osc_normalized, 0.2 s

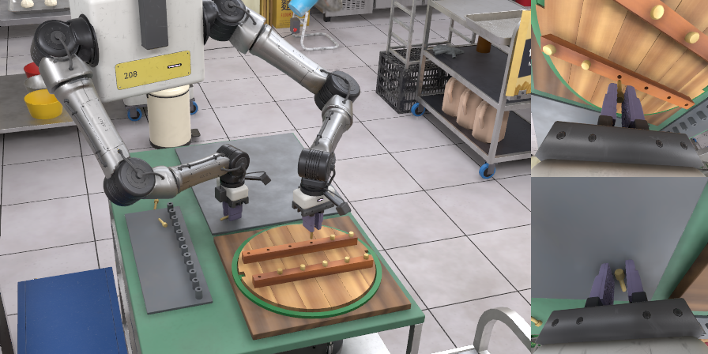R 220 154 861, 0 0 -100, 100 0 0, 20. L 497 233 960, 0 0 -100, 0 -100 0, 11. Base. Camera 1705 -666 1982, -73 46 -51, 52 85 1

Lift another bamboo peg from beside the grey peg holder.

[-0.002, -0.049, -0.001, 0.000, 0.000, 0.000, 0.56, 0.000, 0.000, -0.038, 0.000, 0.000, 0.000, 0.99, 0.000, 0.000, 0.000]
